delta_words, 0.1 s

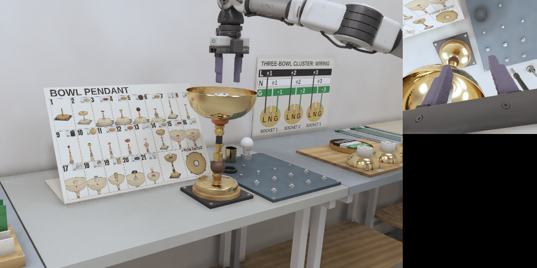R 84 116 1197, 1 100 0, 85 -1 52, 53. Base. Camera 425, 1 23 97, 100 -4 0

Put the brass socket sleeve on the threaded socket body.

R right 8 down 30 away 41 ccw 5 B500500500
